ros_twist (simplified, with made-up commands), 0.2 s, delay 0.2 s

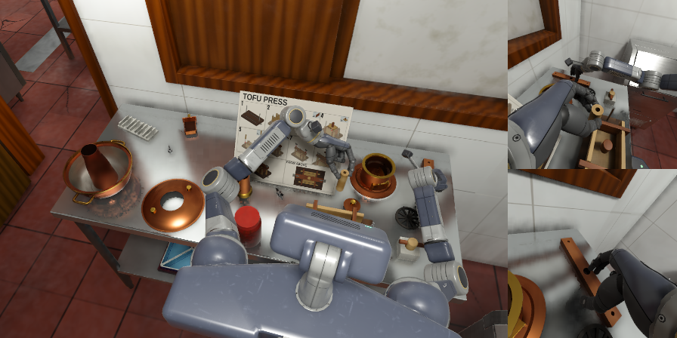R 684 -352 73, 24 6 -97, 60 -80 10, 53, tips 15 13 124, 24 81 126, 7 81 125, -10 41 65, -21 39 59. L 505 -44 275, -58 -38 -72, -54 84 -1, 18, tips 15 -30 124, 24 -63 126, 6 -63 125, -10 -43 57, -22 -42 51. Base. Camera -220 38 1179, 59 17 -79, 25 -97 -2

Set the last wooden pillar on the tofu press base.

right_twist: {linear: {x: 0.038, y: -0.043, z: -0.014}, angular: {x: 0.15, y: -0.08, z: -0.69}}
right_gripper: {position: 0.052}
right_thumb: {thumb_x: 0.000, thumb_y: 0.000, thumb_z: 0.000}
right_index: {index_x: 0.000, index_y: 0.000, index_z: 0.000}
right_middle: {middle_x: 0.000, middle_y: 0.000, middle_z: 0.000}
right_ring: {ring_x: 0.000, ring_y: 0.000, ring_z: 0.000}
right_little: {little_x: 0.000, little_y: 0.000, little_z: 0.000}
left_twist: {linear: {x: -0.080, y: -0.149, z: -0.031}, angular: {x: 0.02, y: -0.01, z: -0.62}}
left_gripper: {position: 0.003}
left_thumb: {thumb_x: 0.000, thumb_y: 0.000, thumb_z: 0.000}
left_index: {index_x: 0.000, index_y: 0.000, index_z: 0.000}
left_middle: {middle_x: 0.000, middle_y: 0.000, middle_z: 0.000}
left_ring: {ring_x: 0.000, ring_y: 0.000, ring_z: 0.000}
left_little: {little_x: 0.000, little_y: 0.000, little_z: 0.000}
cmd_vel: {linear: {x: 0.000, y: 0.000}, angular: {z: 0.00}}
